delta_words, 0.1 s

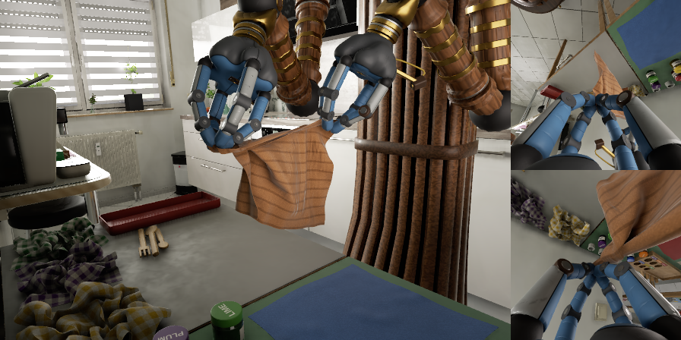R -62 69 543, -28 81 -51, 51 -32 -80, 7, tips 0 -14 177, 7 -2 174, 1 12 176, -11 1 176. L 150 69 701, -50 86 3, 57 35 -74, 3, tips 0 11 177, 11 -2 177, 0 -11 177, -12 3 178. Base. Camera 1100, -1 22 98, 100 5 0

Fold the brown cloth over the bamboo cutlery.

R left 8 away 11 tipaway 2 ccw 5 tipleft 4 close 7t500508496i491502495m499489493r512499492 L left 8 up 2 away 11 tipaway 0 close 3t500492496i486502492m500515491r517497490 B500500500
